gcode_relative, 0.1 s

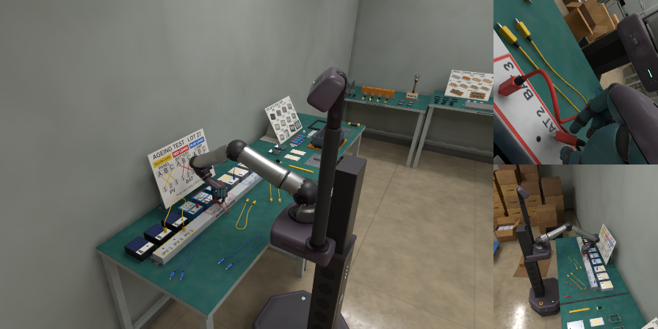R 542 -20 70, -19 27 -94, -96 -26 12, 9, tips 15 30 124, 15 63 125, 6 44 74, -10 41 66, -21 40 59. Base. Camera -328 1086 1040, 47 -75 -47, -85 -53 0

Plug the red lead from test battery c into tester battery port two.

G91 G1 X0.0 Y0.0 Z0.0 A0.0 B0.0 C0.0 S12.2
